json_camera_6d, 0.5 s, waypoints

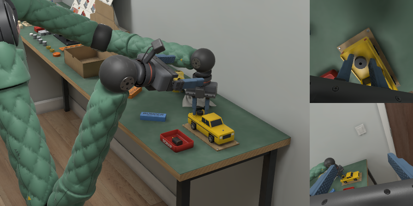R 75 -84 1322, 77 -8 63, 57 53 -63, 110. L 172 34 1946, -1 90 43, 97 11 -22, 33. Base. Camera 935, 0 -90 -43
{"right": {"position": [0.075, -0.084, 1.322], "rotation": [0.286, -0.843, -0.454, 0.571, 0.531, -0.626], "gripper": 0.110}, "left": {"position": [0.172, 0.034, 1.946], "rotation": [0.241, -0.413, 0.878, 0.970, 0.109, -0.216], "gripper": 0.033}, "base": [0.000, 0.000, 0.000]}

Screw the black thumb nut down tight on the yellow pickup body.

{"right": {"position": [0.075, -0.084, 1.322], "rotation": [0.286, -0.844, -0.454, 0.571, 0.531, -0.627], "gripper": 0.110}, "left": {"position": [0.172, 0.035, 1.946], "rotation": [-0.431, -0.393, 0.812, 0.902, -0.182, 0.391], "gripper": 0.033}, "base": [0.000, 0.000, 0.000]}
